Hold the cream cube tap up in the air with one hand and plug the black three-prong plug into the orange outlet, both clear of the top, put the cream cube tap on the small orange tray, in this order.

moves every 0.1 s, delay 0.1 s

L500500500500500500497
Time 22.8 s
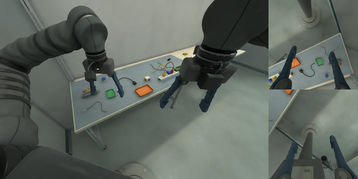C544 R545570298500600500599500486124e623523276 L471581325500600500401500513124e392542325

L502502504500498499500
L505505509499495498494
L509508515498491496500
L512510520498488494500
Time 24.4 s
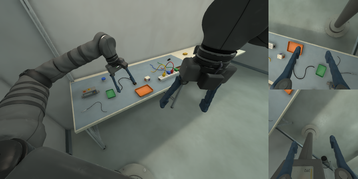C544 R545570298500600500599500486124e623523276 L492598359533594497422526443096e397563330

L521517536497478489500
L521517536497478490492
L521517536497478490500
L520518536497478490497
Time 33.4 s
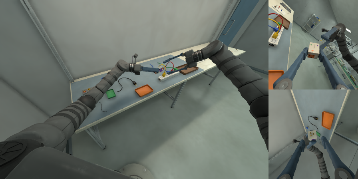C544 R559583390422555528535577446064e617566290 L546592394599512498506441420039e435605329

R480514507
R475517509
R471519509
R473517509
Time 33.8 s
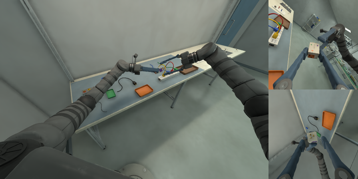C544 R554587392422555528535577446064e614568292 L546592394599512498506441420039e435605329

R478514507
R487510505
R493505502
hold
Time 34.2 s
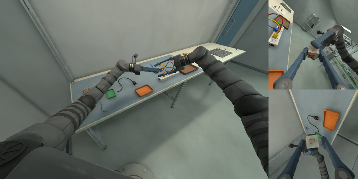C544 R547592394422555528535577446064e609571295 L546592394599512498506441420039e435605329

hold
R500500500500500500464
hold
hold
hold
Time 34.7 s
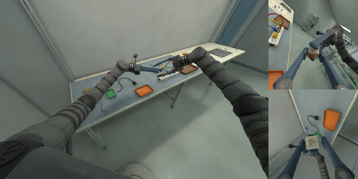C544 R545593395422555528535577446064e609571295 L546592394599512498506441420039e435605329

hold
hold
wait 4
L500500500500500500517
hold
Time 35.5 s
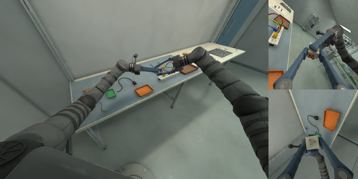C544 R545593395422555528535577446039e609571295 L546592394599512498506441420039e435605329

hold
hold
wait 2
L497500500
L491499500
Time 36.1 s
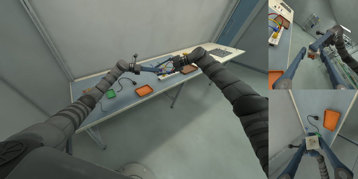C544 R545593395422555528535577446039e609571295 L546592394599512498506441420056e435605329

R500499500 L479498501500499501500
L464498502499498502500
L460502505497494504500
L467509509495489507500
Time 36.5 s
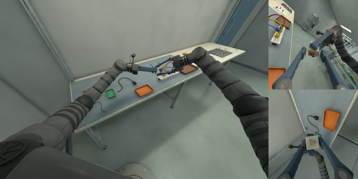C544 R545593395422555528535577446039e609571295 L541591394599513499507441420056e430605329

L479515512494484510500
L487517514493482512500
L489519514493481512500
L489519515493481512500
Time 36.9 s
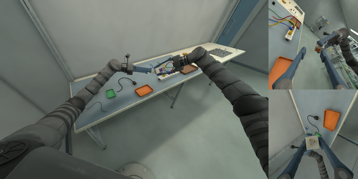C544 R545593395422555528535577446039e609571295 L531595398596524513526437426056e420605326

L488519515493481512500
L488518515493481512500
L488518515493481512500
L488518514493481512500
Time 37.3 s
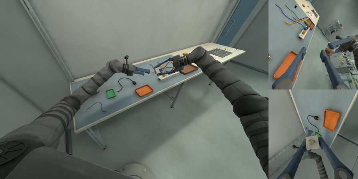C544 R545593395422555528535577446039e609571295 L528602403587539531549437440056e415602326

L488518514493481512500
L488518514493481512500
L488518514493481512500
L488518514493481512500
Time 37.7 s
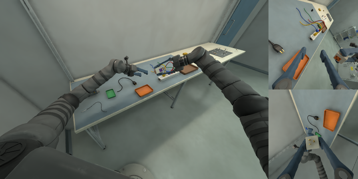C544 R545593395422555528535577446039e609571295 L524608408572553545569442458056e415598328

L487519514493481513500
L487519514493481513500
L487519513493481513500e518481514
L488518513493481512500e518475516
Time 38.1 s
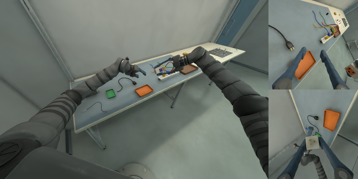C544 R545593395422555528535577446039e609571295 L520614412555564553583449476056e419594332

L487517513493480512500e519470517
L487518512493480512500e523468517
L487518512493481513500e527468516
L487518512493481513500e531469515
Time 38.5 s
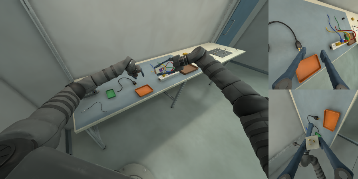C544 R545593395422555528535577446039e609571295 L516621417530576557592462503056e426586337

L487517512493481513500e535469513
L487517512493481512500e539471511
L486517512493481512500e544473509
L486517511493481512500e549476506
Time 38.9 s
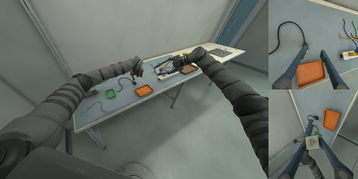C544 R545593395422555528535577446039e609571295 L512626421508583556594475523056e437575341

L488516510493482512500e552480502
L489513509494484511500e553484499
L491511508495487509500e549489496
L493508506496489507500e543494495
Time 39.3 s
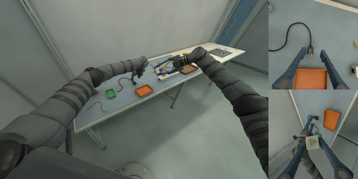C544 R545593395422555528535577446039e609571295 L507632425485587548589490545056e454568342

L495506504498492505500e532497495
hold
hold
R500500500
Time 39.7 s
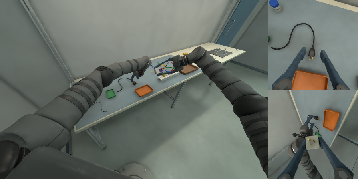C544 R545593395422555528535577446039e609571295 L505635427472587541583500556056e466567340

hold
hold
L499505501
L498512503499501500500
L496522505e506508498
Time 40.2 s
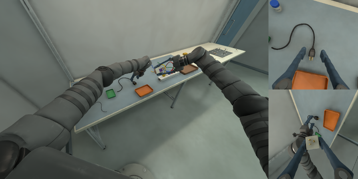C544 R545593395422555528535577446039e609571295 L505635427472587542583500556056e466567340

L494528507500502500500e508509497
L494528506e507510497
L496522505
L498513503500501500500
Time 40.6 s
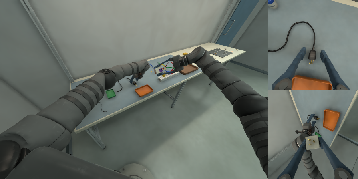C544 R545593395422555528535577446039e609571295 L503643429472587541584500555056e469570339

hold
hold
L500501500500500500462
hold
L500500500
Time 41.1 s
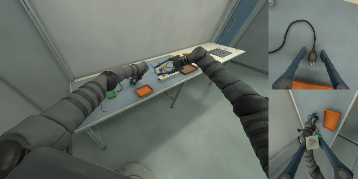C544 R545593395422555528535577446039e609571295 L503647430473587542584500554056e470572338

hold
hold
hold
hold
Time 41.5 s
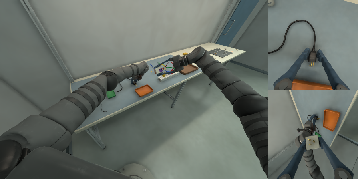C544 R545593395422555528535577446039e609571295 L503647430473587542584500554028e470572338

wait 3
R498499500501501500500 L500494500
R496498499502502499500 L500486500
R493496498504503497500 L500470500500500499500
R489494497506505495500e511506492 L500457497499499498500
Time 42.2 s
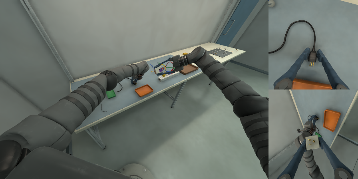C544 R545593395422555529535577446039e610571295 L503645430473587542584500554027e470571339

R485491495508507493500e513506490 L500450488495495495500
R482489494510508492500 L501451478491490493500
R481487494512509491500 L502455470488487490500
R479487494512509491500 L503458466487485489500
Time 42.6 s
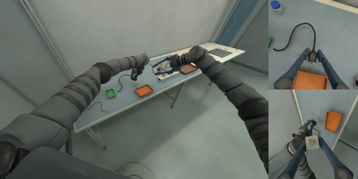C544 R540590393429558539537578450039e614573291 L503630427475589537582499558027e463561341

R479487494513509491500 L503459465486485488500
R479487493512509491500 L503459465486484488500
R479487493512510491500 L503459465485484489500
R479486493512510491500 L503459465485484489500
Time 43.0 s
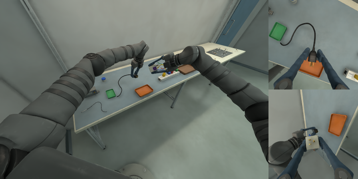C544 R534586392441559555541581457039e617571289 L504616416482596520570498571027e457551342

R478486493512510491500 L503459465486485488500
R480486494512509491500 L503460465486485488500
R481488494511508492500 L503462467487485489500
R485490495509507493500 L503465470487486490500
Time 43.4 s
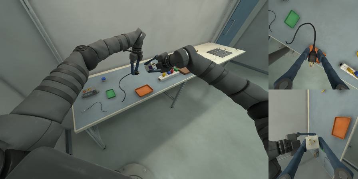C544 R526581390454556569545582464039e616567291 L504602404493600502557502582027e451544342

R489492497507505495500 L503473477490490492500
R492494498505504497500 L502481484493493494500
R496497499 L501490491
hold
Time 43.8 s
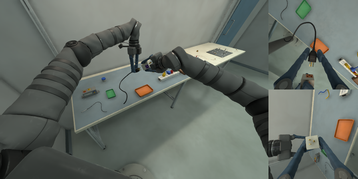C544 R522578388463552577548581468039e613564293 L505592395504599490546507589027e446540342

hold
L500499500499500500500
hold
L500500500
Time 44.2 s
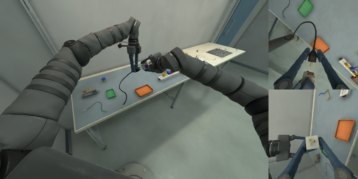C544 R521578388464552578548582468039e613564293 L505591394505599489544508589027e445540342

hold
hold
L500500500
hold
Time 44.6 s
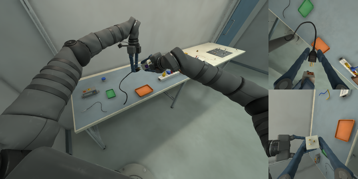C544 R521578388464552578548582468039e613564293 L505591394505599488544509589027e446540342

hold
hold
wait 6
L503498499
L507495498
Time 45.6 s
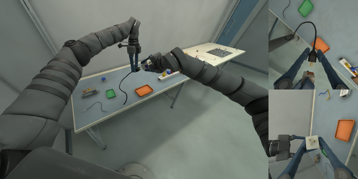C544 R521578388464552578548582468039e613564293 L505591394505599488544509589027e446540342

L510492496
L512491496501499501500
L511492496
L510493496
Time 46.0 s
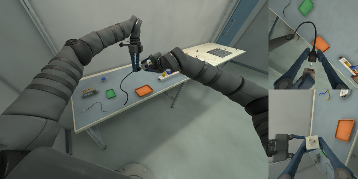C544 R521578388464552578548582468039e613564293 L508589393505599488544508589027e448538342

L508494497
L506495497
L504496498
hold
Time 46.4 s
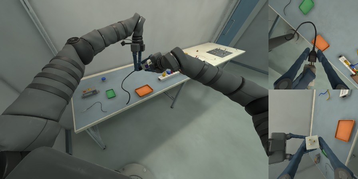C544 R522578388464552578548582468039e613564293 L511587392504599489543508590027e450537341

hold
hold
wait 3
L504497498
L507495497
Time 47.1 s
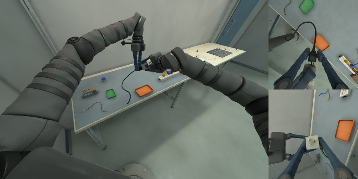C544 R522578388464551578548582468039e613564293 L511587392504599489543508590027e450537341

L510492496500501499500
L513490495
L514488494
L515487494499502498500
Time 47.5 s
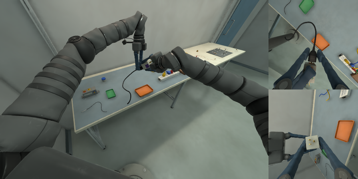C544 R523577388465551578549582468039e614564293 L513585392504599489544508590027e452536341

L515486493
L516486493
hold
hold
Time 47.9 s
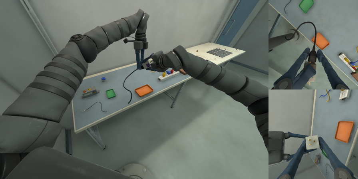C544 R524576388465551579548582469039e614563292 L515584391503599489544508589027e454535340

hold
hold
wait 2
L506495496
L502498497
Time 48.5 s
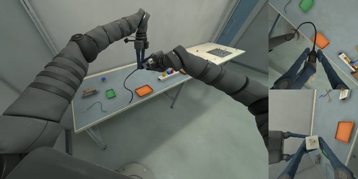C544 R524576388465551579548582469039e614563292 L515583391503599489545508589027e455534340

L497502499499500498500
L493505501
L491507502500499499500
L491507503
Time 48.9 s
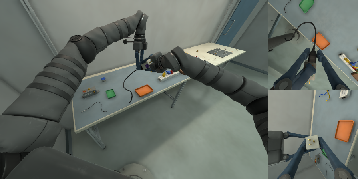C544 R522577388465551578549581468039e613564293 L514585391504599488544509589027e453535340

L493505503
hold
hold
hold
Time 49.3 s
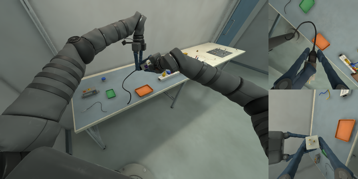C544 R521579388464551578548582469039e613565294 L512586391505599488544509589027e451536341

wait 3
L499500501
R503498499500500500515 L501499500
L502498500
hold
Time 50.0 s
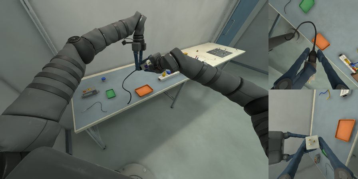C544 R521578388464551578548582469039e613565293 L513586391505599488544508590027e451536341

hold
hold
hold
hold
R502497496
